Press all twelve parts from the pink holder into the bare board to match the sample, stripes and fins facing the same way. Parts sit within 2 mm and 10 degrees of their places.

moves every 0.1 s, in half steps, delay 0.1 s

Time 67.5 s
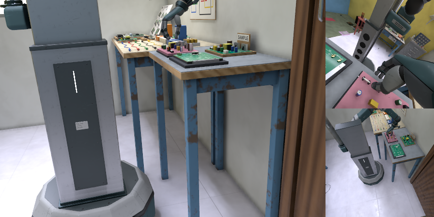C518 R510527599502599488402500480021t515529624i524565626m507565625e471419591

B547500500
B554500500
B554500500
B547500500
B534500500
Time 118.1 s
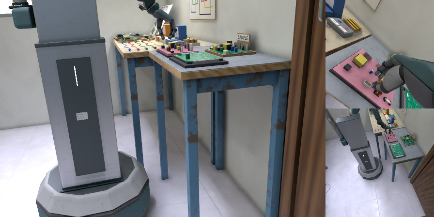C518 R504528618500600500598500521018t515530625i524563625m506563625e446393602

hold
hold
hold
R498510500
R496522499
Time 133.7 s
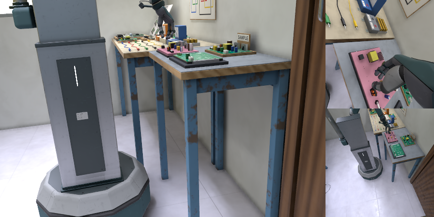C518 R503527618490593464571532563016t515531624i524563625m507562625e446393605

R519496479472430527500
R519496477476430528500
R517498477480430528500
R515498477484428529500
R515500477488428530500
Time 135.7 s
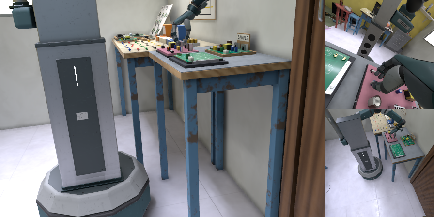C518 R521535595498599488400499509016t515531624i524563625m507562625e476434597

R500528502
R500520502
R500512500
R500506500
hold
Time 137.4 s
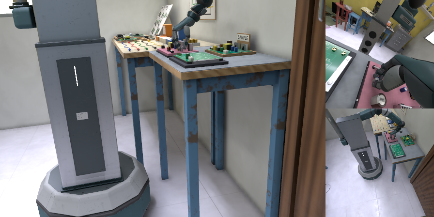C518 R520539596499599487400500509006t515535624i524555625m506556625e477437598

Rt501508498i499497499m500496499
R500496500
R500490500
R500478500
R500466500
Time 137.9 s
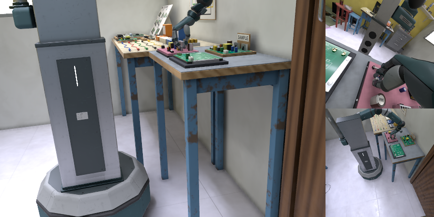C518 R520536596499599487400500509005t516535624i524555626m507556626e476436598

R500458500
R500454500
R500460500
R500472500498502498500
R500484502489514492500
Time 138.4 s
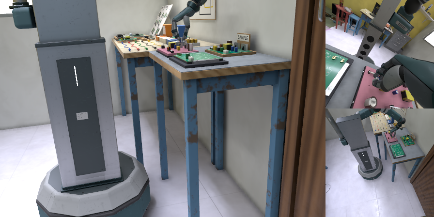C518 R520527595499599487400501510005t516535624i524555626m507556626e474429598

R497490504479528483500
R497492505469548473500
R497492505464562466500
R499494506465572462500
R499494504469578461500
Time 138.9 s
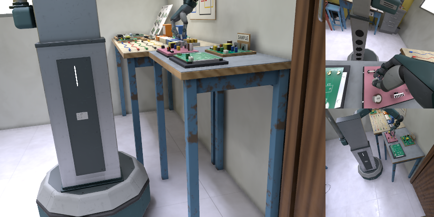C518 R520525596511589456422536552005t516535624i524555626m507556626e469418599

R500494502475580462500t499508497i499496498m499496498
R502494500481582463500t500510497i499495498m499495498
R502496500485584462500
R502496500491588463500
R502498498495588464500
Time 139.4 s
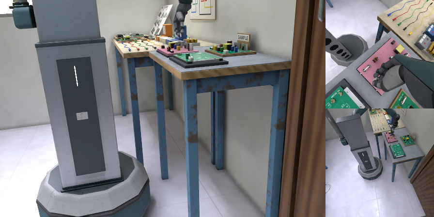C518 R520523596500580439484560579004t515536624i524555625m506556626e461408599

R505498497502590464500t500509497
R505500497507590465500
R503500496511590466500
R501502496518590465500
R501502496522590464500
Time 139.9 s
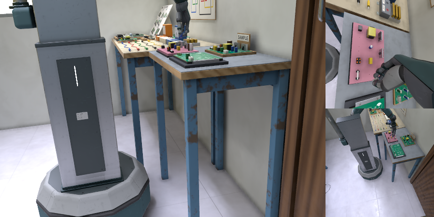C518 R521524596481587455563546562004t515536624i524555625m506556626e455400595

R499504494528588465500
R499506494532588466500
R497508493538584465500
R495508493540580465500
R495506493537564471500
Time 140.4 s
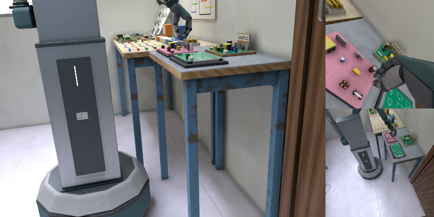C518 R520526596490599497599510504004t515536624i524555625m506556626e451396592

R497504493529548478500
R499504496517526487500
hold
hold
R500500500500500500500
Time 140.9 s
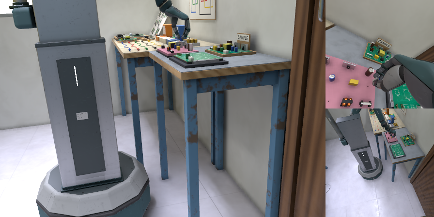C518 R520527595502599512598500482004t515536624i524555625m506556626e451396591

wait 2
B494500500
B483500500
B471500500
B460500500
B450500500
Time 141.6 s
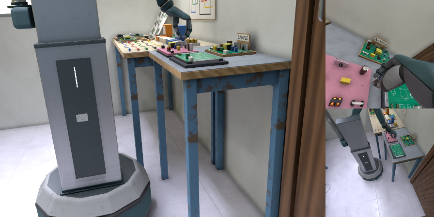C518 R523527585502599512598500482004t515536624i524555625m506556626e453396581

B442500500
B436500500
B433500499
B432500499
B433500500
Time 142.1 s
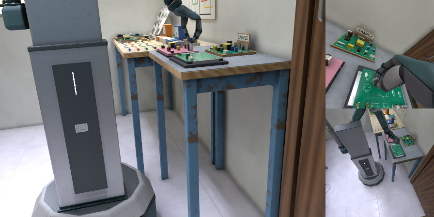C518 R531527553502599512598500482004t515536624i524555625m506556626e461396549

B436500500
B441500500
B449500500
B458500500
B470500500
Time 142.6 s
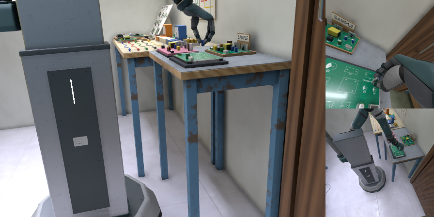C518 R538527525502599512598500482004t515536624i524555625m506556626e468396521

B482500500
hold
hold
Rt499509497m500494497
hold
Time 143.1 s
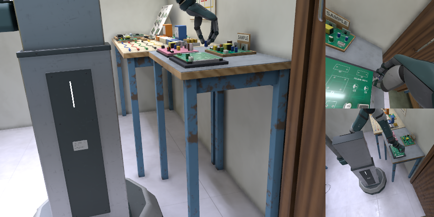C518 R539527521502599512598500482004t515536624i524555625m506556626e469396516

hold
hold
R491508506494490499500
R481516510489482496500
R484528509491486496500
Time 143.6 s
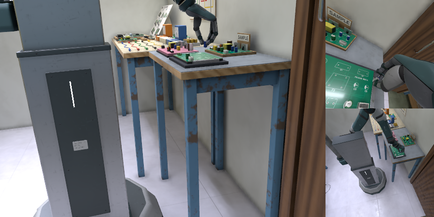C518 R536529522503600507599498490004t515536624i524555625m506555625e470397517

R493536505
R500536500
R500528500
R500518500
R500512500
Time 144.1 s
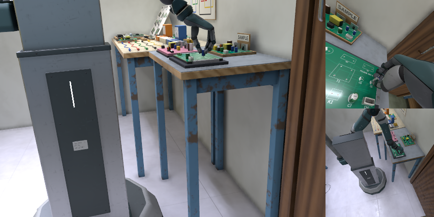C518 R536536522503600507600498491004t515536624i524555625m506555625e475402517

hold
hold
hold
hold
hold
R500500502498498502500
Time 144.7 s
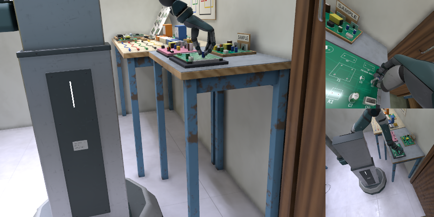C518 R536537522503600507600498491004t515536624i524555625m506555625e475402517

R500502502497496504500
R500504500
R500506500
R498510500
R498512502
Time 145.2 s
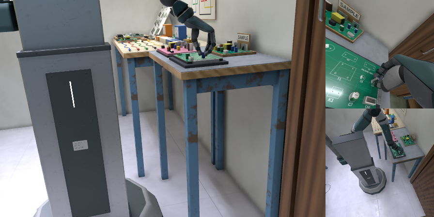C518 R536538522502600506600499493004t514536624i524554625m506555625e476403517

R498512500
hold
hold
hold
hold
R500508502t501514495i499494498m500493497
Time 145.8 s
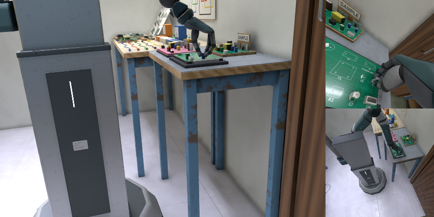C518 R536538522502600506600499493004t514536624i524554625m506555625e477403517

R500510502t501517494i498493497m500491496
R500512502
R498512502i498493497
R498510502
hold
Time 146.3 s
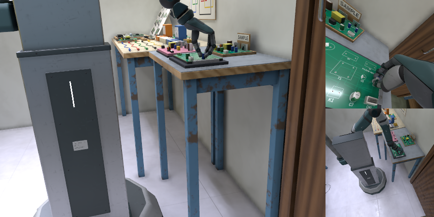C518 R536539522502600506600499493003t515536624i524554625m507555625e477404517

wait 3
R498514502
R498516502
hold
hold
R498516502t502517494i498492497
R498518502
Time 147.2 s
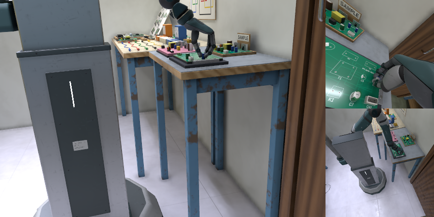C518 R536539522502600506600498493003t515536624i524553625m507555625e477404517

hold
hold
R500514502
R500510502
hold
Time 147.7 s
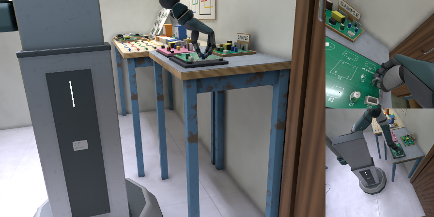C518 R536539522502600506600499493003t515536624i524553625m507555625e477404517

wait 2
R500504502t501509498i499496499m499496498
R500500500t500499500i500499500m500499500
R502500500t500498500i500502500m500502500
R500500500t500496500i500504500m501505500
R500492500i500505500
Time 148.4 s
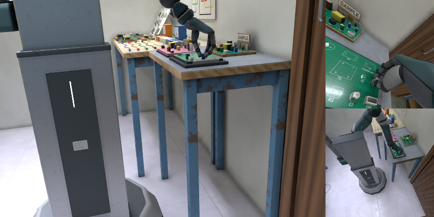C518 R536539522501600506600499493007t515534624i524554625m507556625e477404517

R500482500
R500468500t501500500i500504500m500503500
R500462500i500503500m499502500
R500462500i500503500m499502500
R500472500t500499500
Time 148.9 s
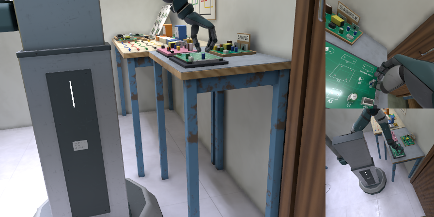C518 R536532522501600506600499493014t515532624i524560625m507562625e471398517

R500484502
hold
R500500500
hold
Ri500501500
Rt500496501i500507502m499497498
Rt500483503i498521503m499486486
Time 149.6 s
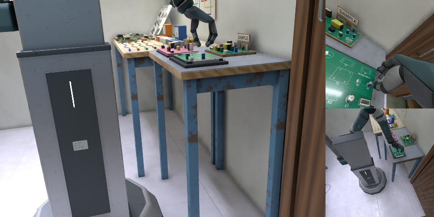C518 R536529522501600506600499493016t515531624i524562625m507562625e470397517

Rt499468501i495533501m499480467
Rt500462498i492535497m500485456
Rt500471496i493525495m501496466
Rm501501481
hold
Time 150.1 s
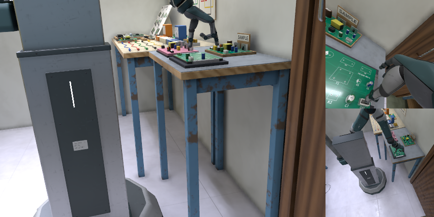C518 R536529522501600506600499493069t515490623i516604624m506544578e470397517

Rm500499497
Rt500503501i499497501
R500506502496492501500t500515501i499482498m500500499
R500514502489484502500t500517498i499481496
R502514502489486502500t500514497i500484493
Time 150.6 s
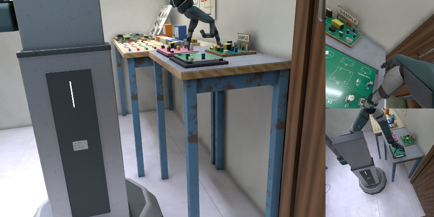C518 R536530522501600503600499496058t515496624i515594624m506543575e471398518

R502506500t500510491i501487485
R500500500t501511485i501489488
Rt501510486i501490491
Rt501511490i501491497
Rt501511496i502488499 B503500500
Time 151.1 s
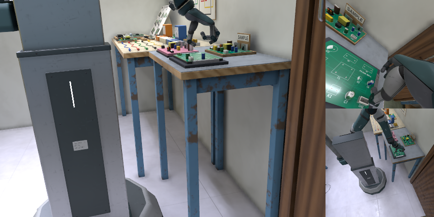C518 R536531522500600500600500501028t516516609i516574608m506544574e471398518

Rt501511499i501488500 B512500500
Rt501510500i500495500 B526500500
Ri500496500 B541500500
B552500500
Rt500496499 B559500500
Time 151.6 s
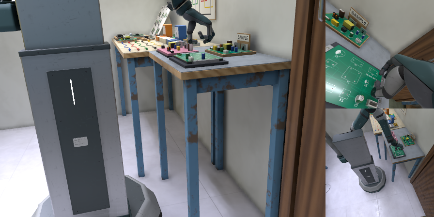C518 R533531537500600500600500501008t517530607i518562608m506543574e468398533

Rt500499498i501494498m500500498 B562500500
Rt500503500i500499500m500501500 B561500500
Rt500503500m500500501 B556500500
Rt500504501m500500501 B548500500
Rt500501499i500498499 B536500500
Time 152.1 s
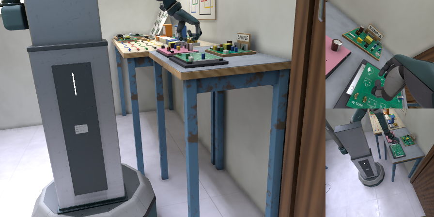C518 R526531564500600500600500501006t517531606i518560608m506544574e461398562

Rt500501500i500501500 B521500500
Rt500501500i500501500
hold
hold
hold
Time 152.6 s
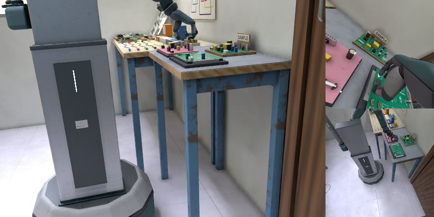C518 R524531571500600500600500501005t517533606i518561608m506543574e459398567

hold
hold
R489500514500496500500
R477500532500492500500
R465500550500488500500
